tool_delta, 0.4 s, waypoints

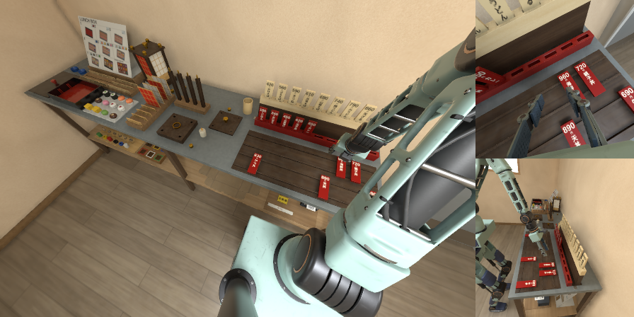R 461 603 394, 29 89 36, 79 -2 -61, 55. Base. Camera 719, 0 85 53, 100 0 0

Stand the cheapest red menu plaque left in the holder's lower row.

R456642501504451488500 B500500500
